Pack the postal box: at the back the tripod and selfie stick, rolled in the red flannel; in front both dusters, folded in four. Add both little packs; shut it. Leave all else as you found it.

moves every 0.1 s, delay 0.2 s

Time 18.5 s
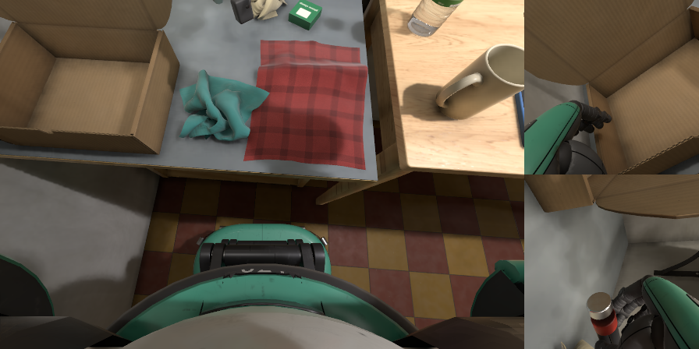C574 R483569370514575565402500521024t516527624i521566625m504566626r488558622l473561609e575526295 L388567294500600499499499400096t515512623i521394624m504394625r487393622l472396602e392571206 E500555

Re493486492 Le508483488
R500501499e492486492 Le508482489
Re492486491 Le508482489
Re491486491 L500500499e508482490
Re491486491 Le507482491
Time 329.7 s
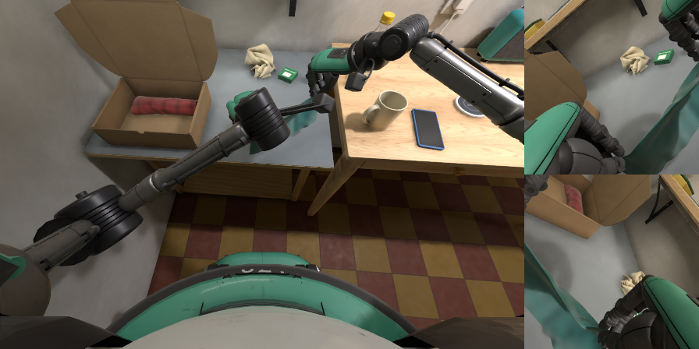C563 R538594360501598518420490559000t516538625i521551626m504553626r488547621l472549610e610556272 L500594328500598518528517406000t515463625i521450626m503453625r487453622l473451609e432587272 E500555

R493501508504490497500 L506500495502492498500
R491501508504490497500 L507501495502492498500
R488502508504490497500 L508502495502492498500e518509490
R487502508503491497500t503530486 L508503495502492498500e524514480
R486502507503491497500 L508503495502491498500e525513480
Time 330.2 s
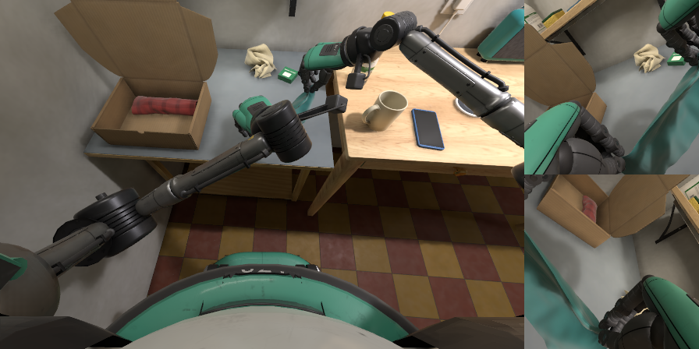C563 R534595365501597525410490543000t516539625i521551626m504553626r488547621l472549610e605557276 L503595326501597523543520412000t515463625i521450626m503452625r487453622l473451609e438589271 E500555

R485502507504490497500 L508503495503491498500e522510484
R484503506504490497500 L508504495503491498500e520508486
R483504506504490497500 L509504496502492498500e520506486
R482504505504490497500 L509504496502492498500e520504486
R482503504504490498500 L510504495503492498500e519503487
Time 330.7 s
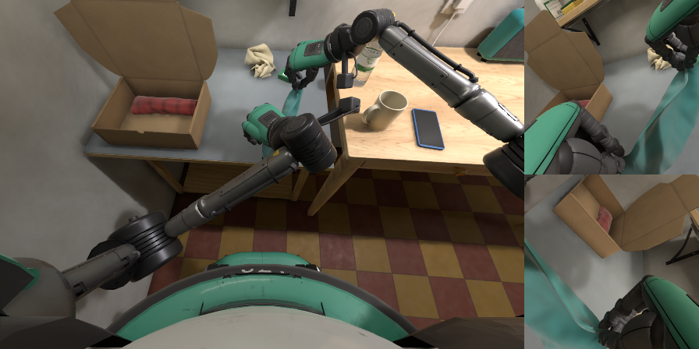C563 R526596369502595531403493525000t515539625i521551626m504553626r488547621l472549610e598558282 L507596323501596527557521421000t515463625i521450626m503452625r487453622l473451609e450594262 E500555

R482503503504491498500 L510504495503492498500e518502488
R482503503503491497500 L509504496502492498500e517501490
R488502502502494498500 L506502498501495499500e511500494
hold
hold
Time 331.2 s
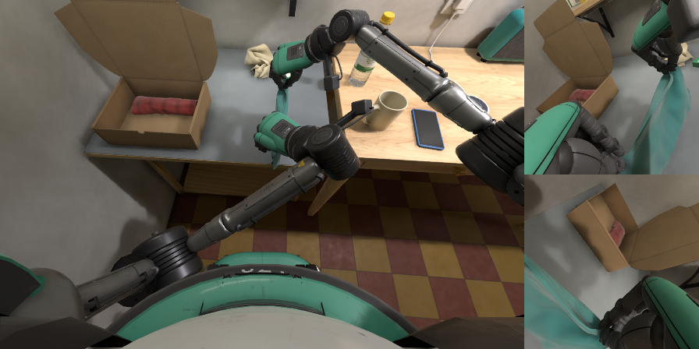C563 R516598371500593537400497507000t515540624i521551626m504552625r488547621l472549610e590559287 L512599322500595530569522431000t515463625i521450626m503452625r487453622l473451609e460596255 E500555

hold
hold
hold
hold
hold
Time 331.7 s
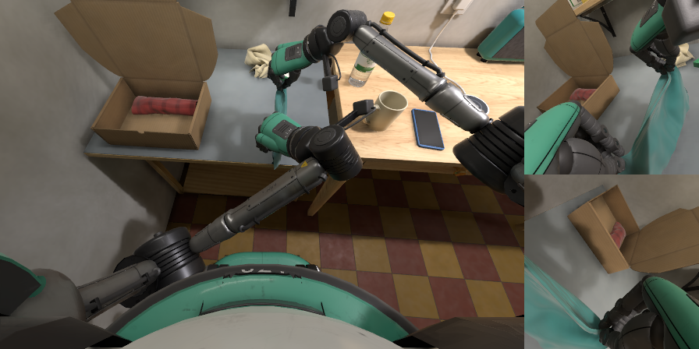C563 R516598371500593537400497507000t515540624i521551626m504552625r488547621l472549610e590559287 L513599322500595530569522431000t515463625i521450626m503452625r487453622l473451609e462596255 E500555

hold
hold
hold
hold
hold
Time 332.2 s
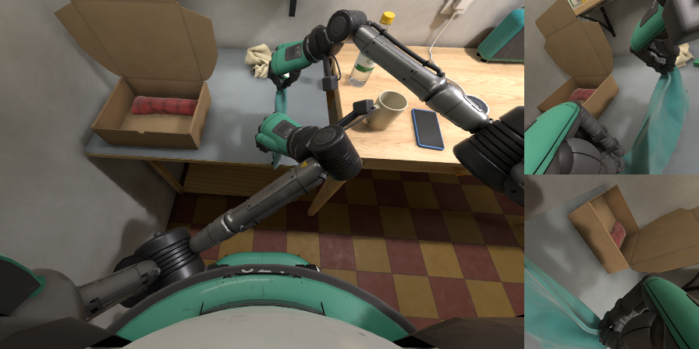C563 R516598371500593537400497507000t515540624i521551626m504552625r488547621l472549610e590559287 L513599322500595530569522431000t515463625i521450626m503452625r487453622l473451609e461596255 E500555

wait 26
R498505496 L498505496
R497511493 L496511492
R496513492 L495513492501500500500
R495511494 L495511494
R493510498 L494509497
R492509500 L492508500e490502499
